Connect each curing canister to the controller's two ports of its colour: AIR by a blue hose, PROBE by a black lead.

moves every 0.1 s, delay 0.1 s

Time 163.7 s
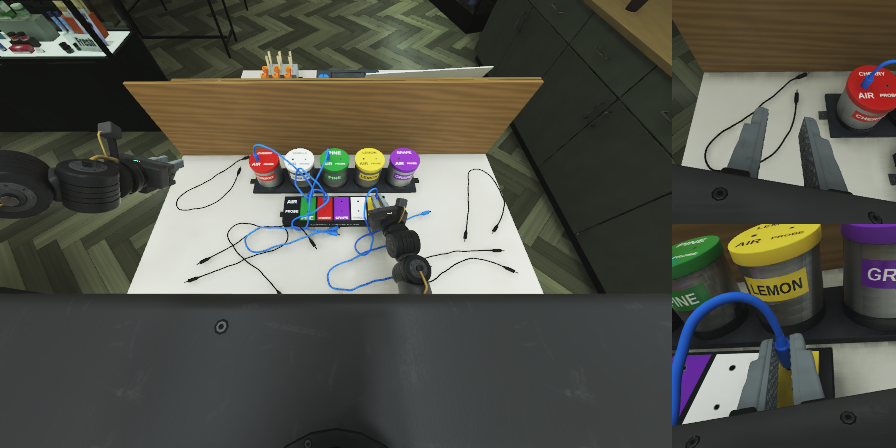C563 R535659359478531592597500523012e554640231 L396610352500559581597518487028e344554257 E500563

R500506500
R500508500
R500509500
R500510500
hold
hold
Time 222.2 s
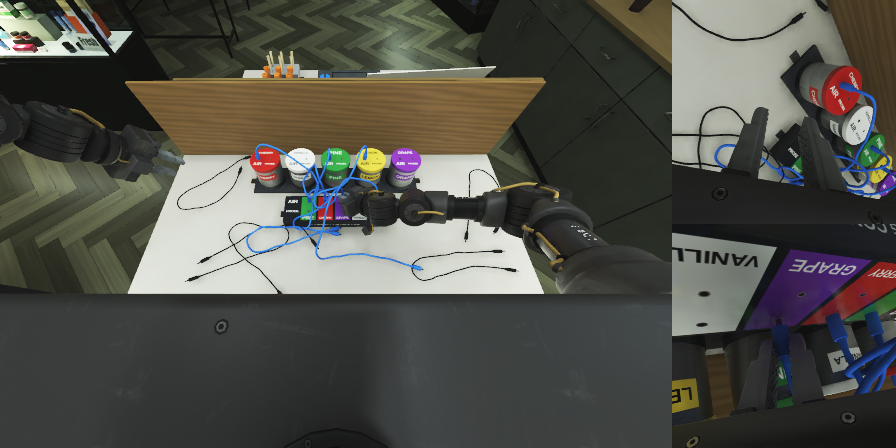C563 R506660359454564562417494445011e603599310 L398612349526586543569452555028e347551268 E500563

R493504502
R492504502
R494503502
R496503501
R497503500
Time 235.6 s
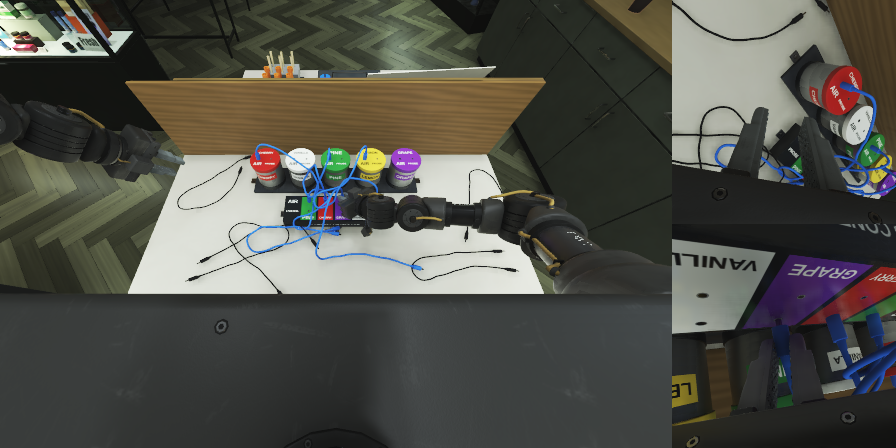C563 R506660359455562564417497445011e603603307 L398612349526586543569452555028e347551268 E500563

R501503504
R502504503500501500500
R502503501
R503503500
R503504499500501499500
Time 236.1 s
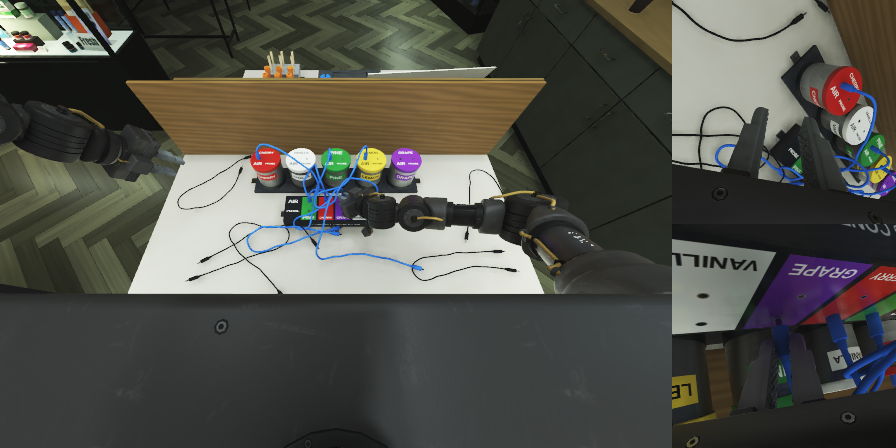C563 R507660359455562565416496445011e604603306 L398612349526586543569452555028e347551268 E500563

hold
hold
L501500500
R504504498
R505504497
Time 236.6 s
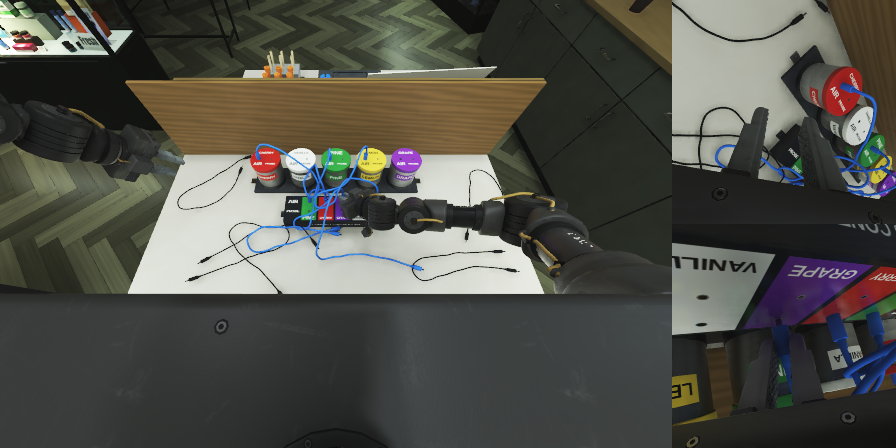C563 R507660359455561565416496445011e604603306 L398613349526586543569452555028e347551268 E500563

R505505497
R504505496
R505505494
R505505493
hold
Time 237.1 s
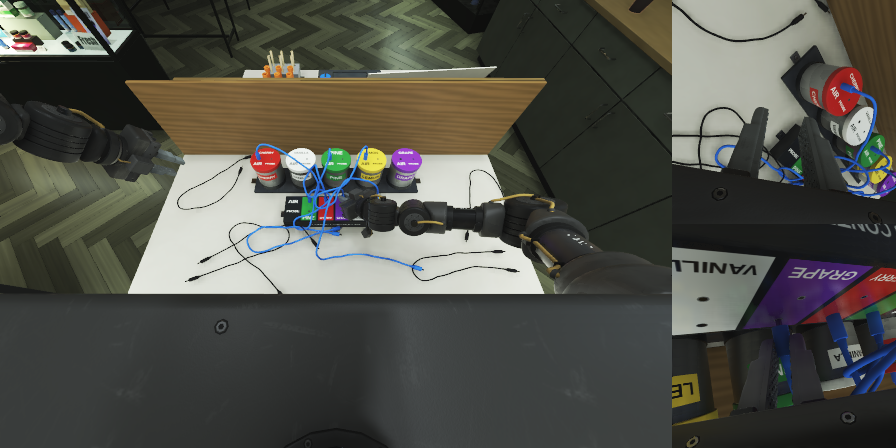C563 R507660358455560566416496446011e605604305 L398613348526586543569452555028e347551267 E500563

R503505494
R502506495498500499500
R501506496
R501500500500500500500
hold
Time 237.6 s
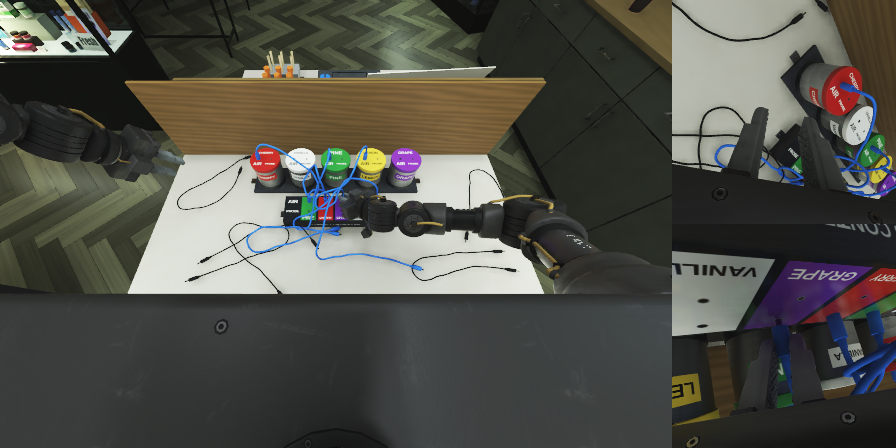C563 R507660358455559567416496446011e604604305 L398613349526586543569452555028e347551268 E500563

hold
hold
hold
R501498499
R501496499
R501494499
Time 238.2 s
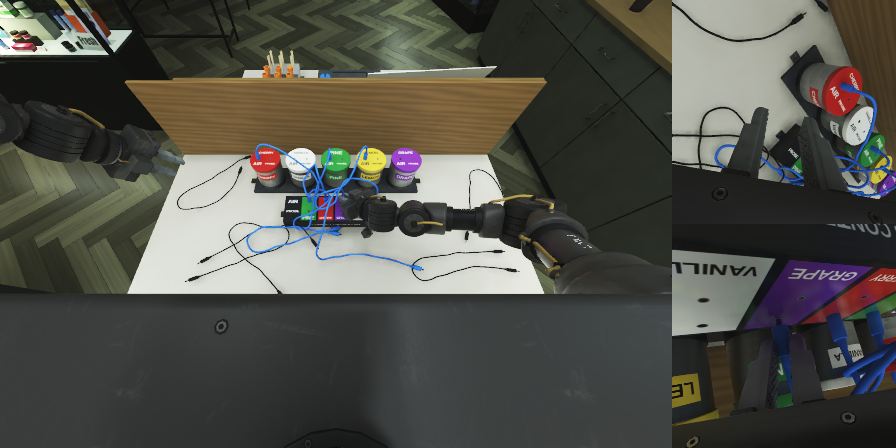C563 R507659358455560566416497446011e604604305 L398613348526586543569452555028e347551267 E500563

R501492499
hold
hold
hold
hold
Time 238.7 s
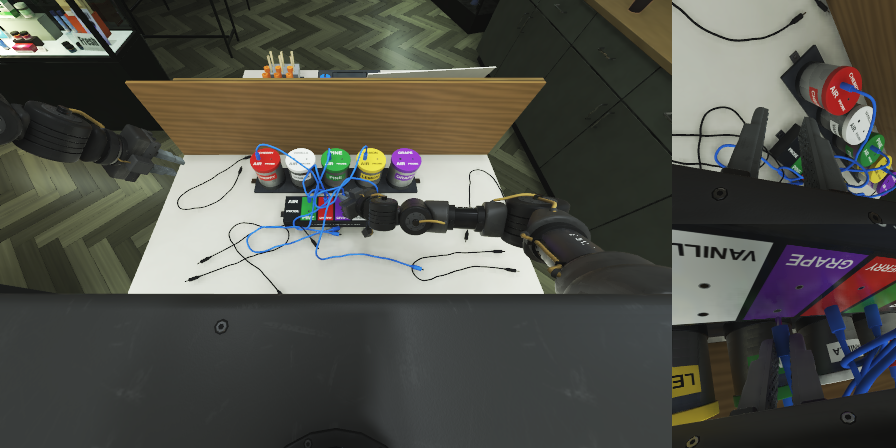C563 R507657358455560566416497446011e605603306 L398612349526586543569452555028e347551268 E500563

hold
hold
R500499500
hold
hold
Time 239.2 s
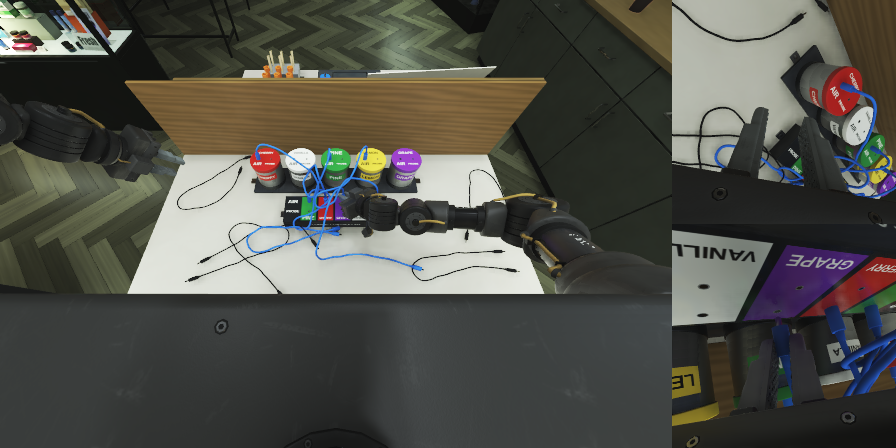C563 R507657358455560566416497446011e605603306 L398613349526586543569452555028e347551268 E500563

hold
hold
R499500500500499499500
R499500500501499499500
R499500501501499499500
R499500501501499499500
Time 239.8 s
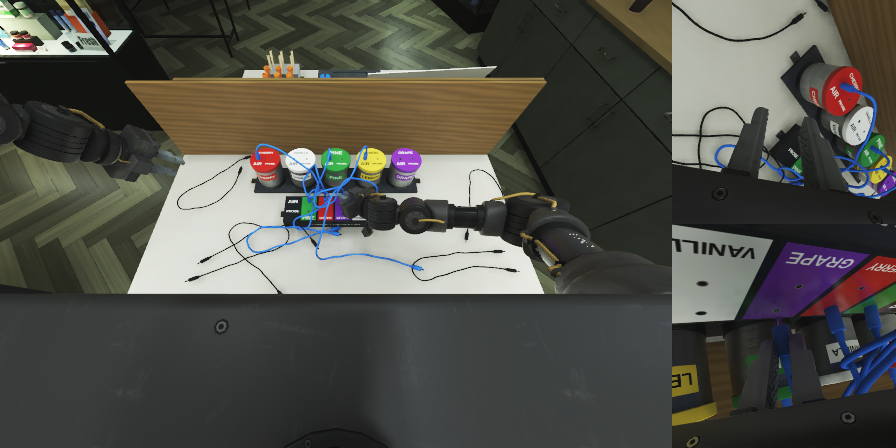C563 R507657358455560566416498445011e604603306 L398613349526586543569452555028e347551268 E500563

R499501501501499499500
R500503500
R501505499
R500505499
R500506499
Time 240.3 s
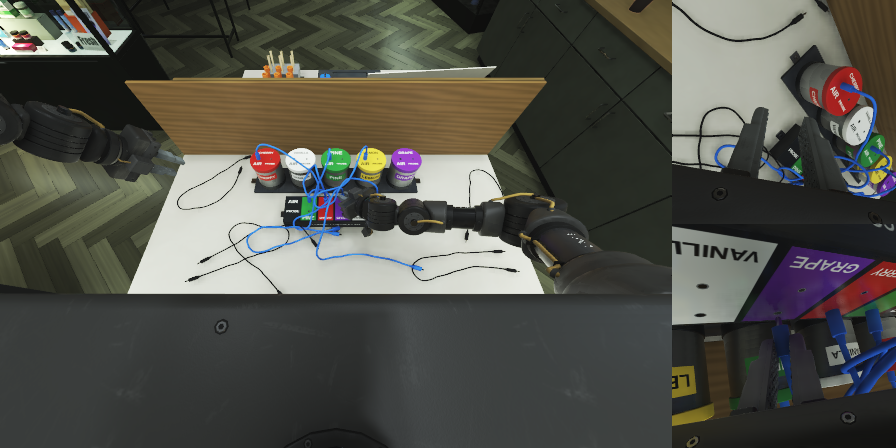C563 R506659359455560566417499444011e604604305 L398613349526586543569452555028e347551268 E500563

R500506499
hold
R500506500
hold
hold
R500508500
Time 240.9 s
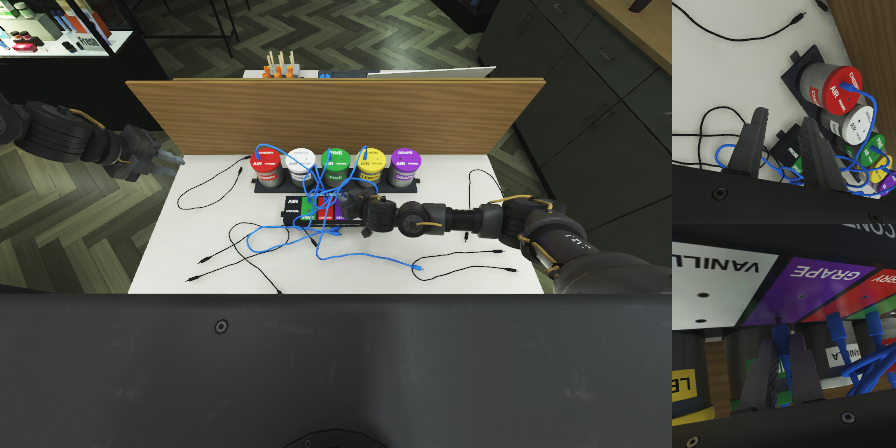C563 R506659359455559567417499444011e604604306 L398613349526586543569452555028e347551268 E500563

R500509500
R500511500
R500512500
R500513500
hold
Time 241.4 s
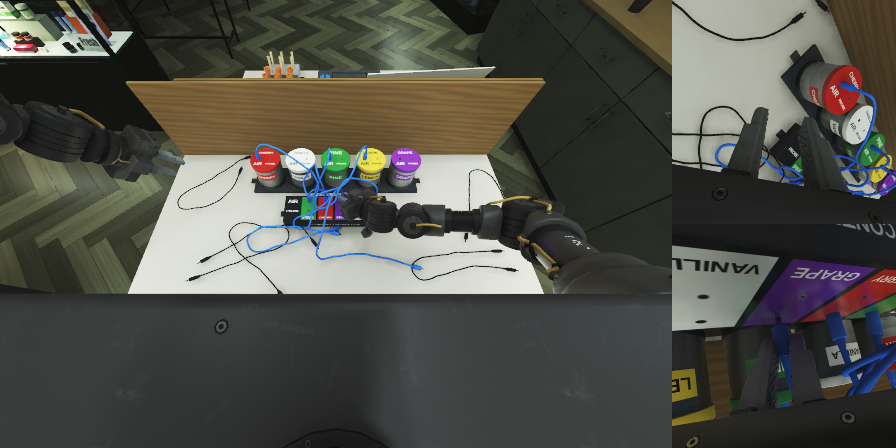C563 R506659359454558568417499445011e603605306 L398612349526586544569452555028e347551269 E500563

hold
R501516499
R502518499497500498500
hold
hold
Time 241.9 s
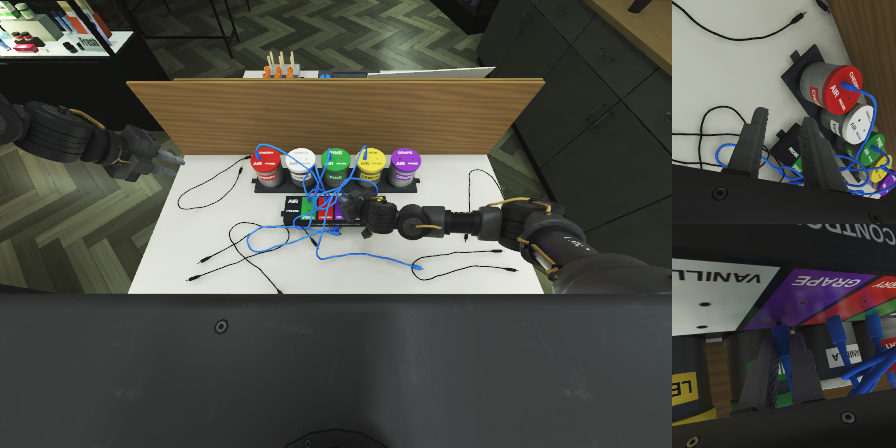C563 R507660359454557568417499445011e604606305 L398612349526586544569452555028e347551269 E500563

R501515499
hold
R501514499497499497500
hold
hold
R502513499497500498500
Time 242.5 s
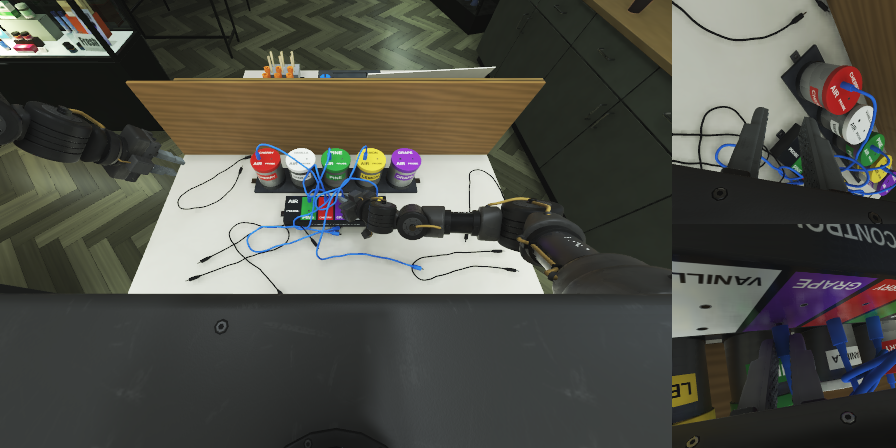C563 R506661359454558567417500444011e604605305 L398612349526586543569452555028e347551269 E500563

R502514499e497500502
R502517499
R502519499496500497500
R502521499
R502522499
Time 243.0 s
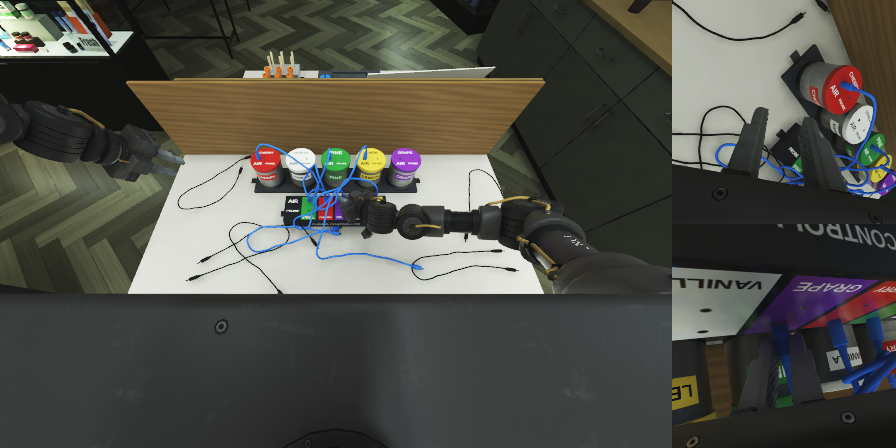C563 R506661360454558567417499444011e603605306 L398612349526586544569452554028e347551269 E500563

R502522499496500497500
hold
hold
R502515499497500497500
R501509499498500498500
R501503499498500499500
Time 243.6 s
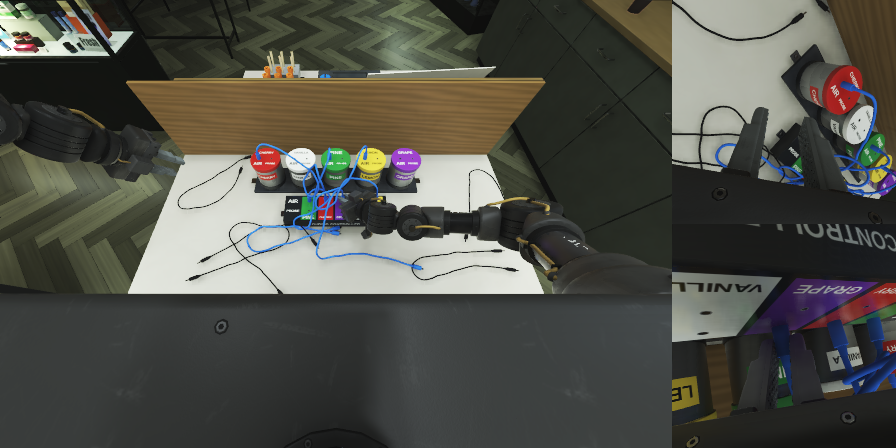C563 R507661359454558568417499445011e604605305 L398612349526586543569452555028e347551268 E500563

R500497500499500500500
R500496500
hold
hold
hold
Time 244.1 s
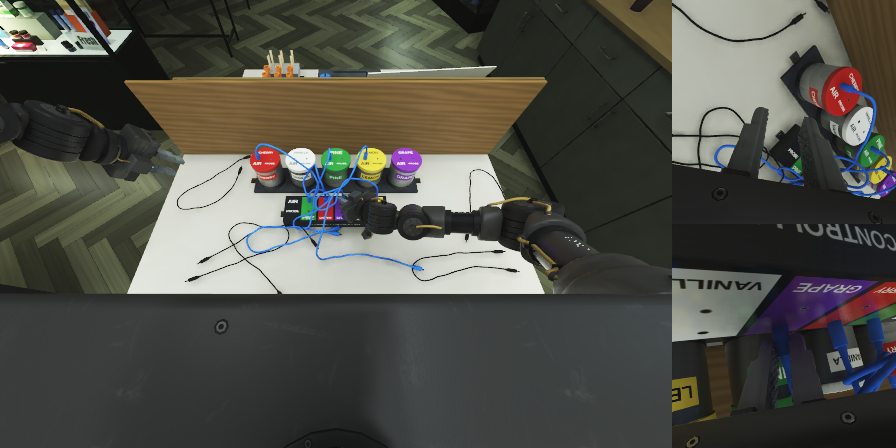C563 R507661358455559567417499445011e604605304 L398612348526586543569452555028e347551267 E500563

R500499499500500500500
hold
hold
hold
R500500500
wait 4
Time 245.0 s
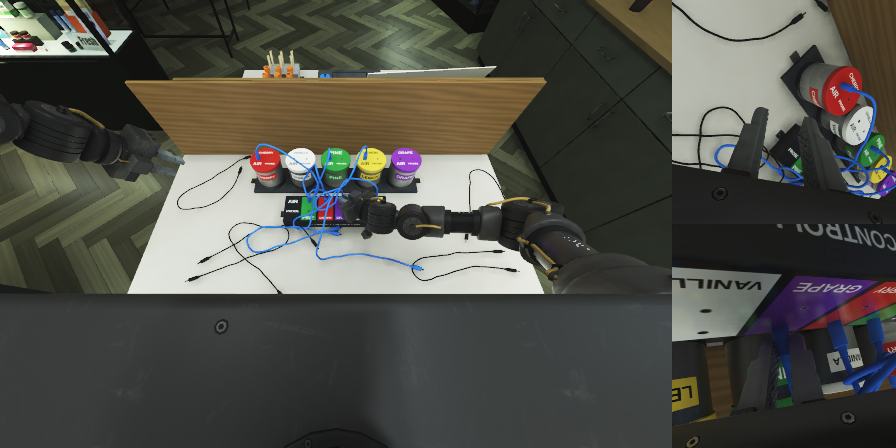C563 R506661358455559567417499445011e604605304 L398612349526586543569452555028e347551268 E500563

hold
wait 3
R500500500500500500516
hold
hold
hold
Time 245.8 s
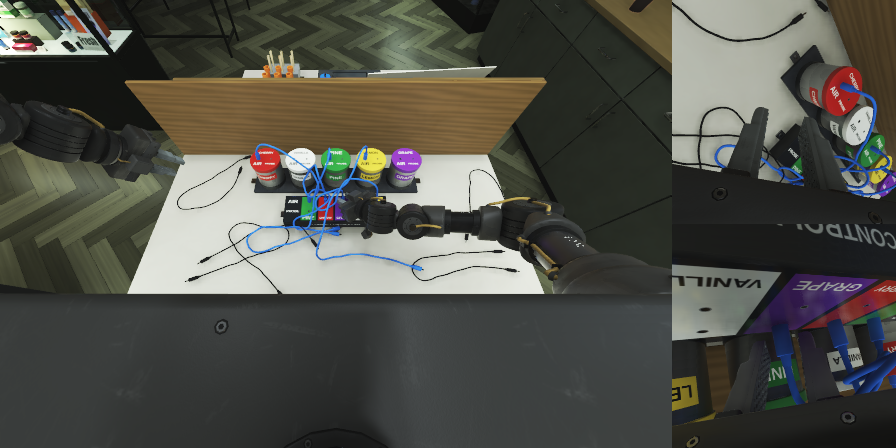C563 R506661358455559567417499445027e604605304 L398612349526586543569452555028e347551268 E500563

hold
hold
R504493494501500500510
R508485488
R514481480502495495500
R517481475502488489500
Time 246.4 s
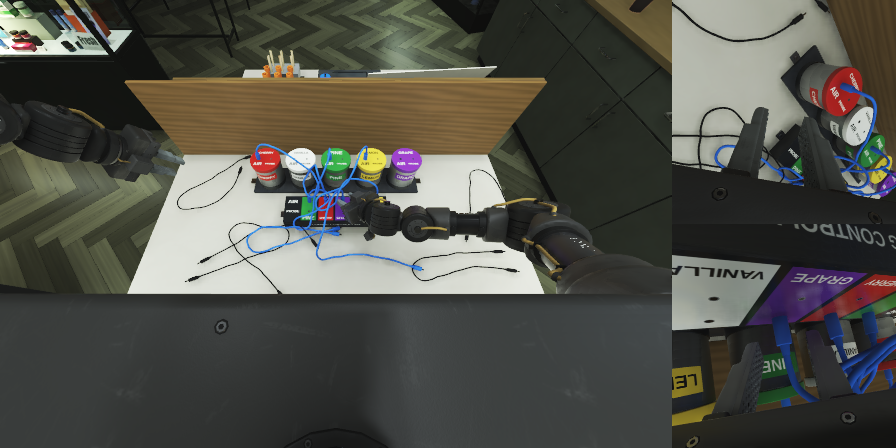C563 R509656354454559567418501443037e608604303 L398613349526586543569452555028e347551268 E500563

R518486474502480483500e524468509
R517492477502475480500e519461516
R516497479502472479500
R515499481502470479500
R514500482502469480500
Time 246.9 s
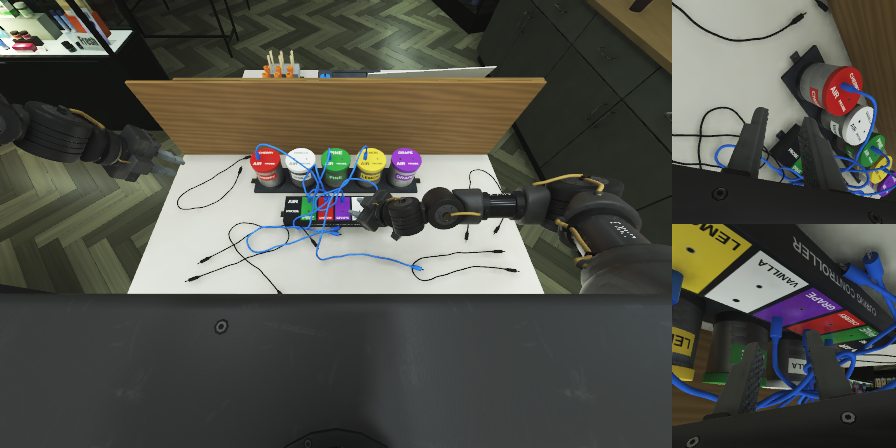C563 R518652342451571550454527416037e617587309 L398613349526586543569452555028e347551268 E500563

R514501483503469481500
R514502484504468482500
R513502484504467483500e498474512
R513502485504467484500e497475512
R513502485505467485500e496477511
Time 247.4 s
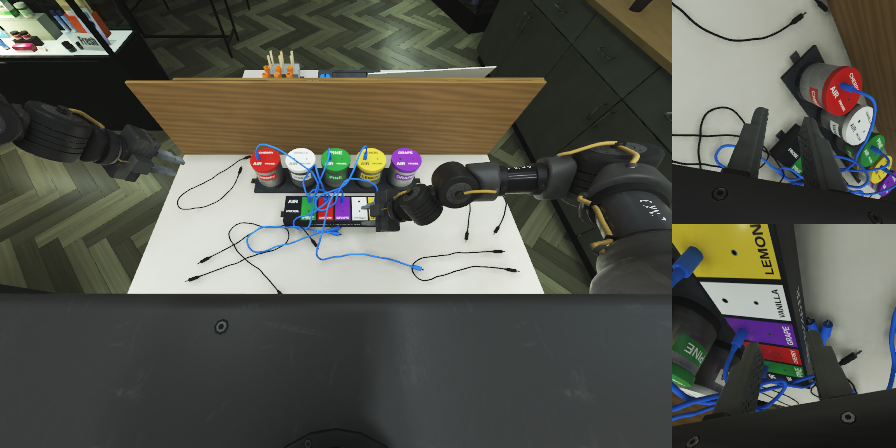C563 R524652334453584528515539409037e618573315 L398612349526586543569452555028e347551268 E500563

R513503485505467486500e495481509
R512503486505467487500e494483509
R513503486505467487500e492485509
R513504486505467488500e491486509
R513503486505467488500e489485510
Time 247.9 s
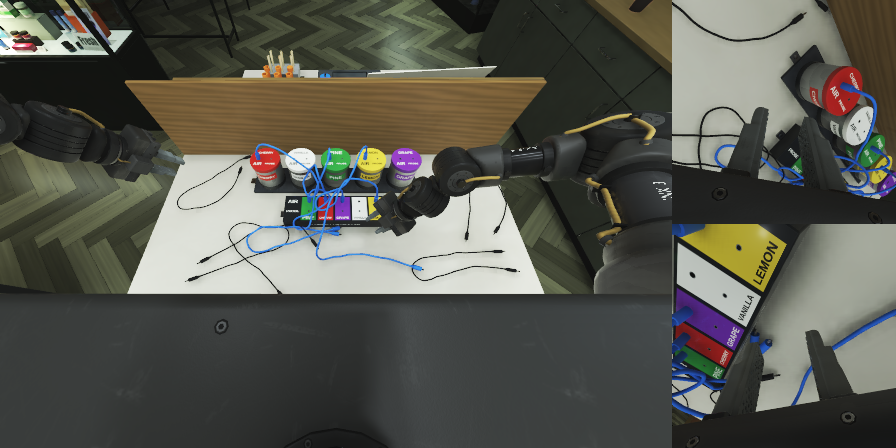C563 R531654327462592511571537439037e615565319 L398612349526586543569452555028e347551268 E500563

R514504487505467489500e489486509
R514504486504466489500
R515504486503466489500
R515504486503466488500
R515504486503466488500
